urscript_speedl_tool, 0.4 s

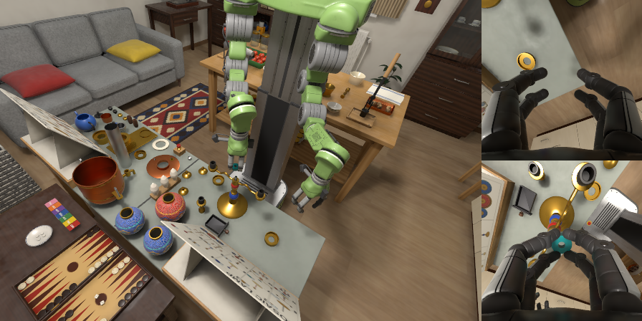R 42 633 577, 0 100 0, 6 0 100, 2, tips 19 -9 146, 18 9 147, -18 10 146, -18 -10 146. L 313 699 464, 0 100 0, 91 0 40, 42, tips 18 29 146, 18 -29 147, -18 -29 147, -18 29 147. Base. Camera 883, 7 72 69, 100 -10 0

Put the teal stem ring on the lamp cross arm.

speedl(in_tool([-0.007, -0.037, 0.035, 0.01, -0.01, 0.31]), a=5) # right
rq_move(253) # right
set_thumb([0.000, 0.000, 0.000]) # right
set_index([0.000, 0.000, 0.000]) # right
set_middle([0.000, 0.000, 0.000]) # right
set_ring([0.000, 0.000, 0.000]) # right
speedl(in_tool([-0.002, 0.001, 0.001, 0.00, 0.00, 0.00]), a=5) # left
rq_move(170) # left
set_thumb([0.000, 0.000, 0.000]) # left
set_index([0.000, 0.000, 0.000]) # left
set_middle([0.000, 0.000, 0.000]) # left
set_ring([0.000, 0.000, 0.000]) # left
set_base([0.000, -0.001, -0.001])
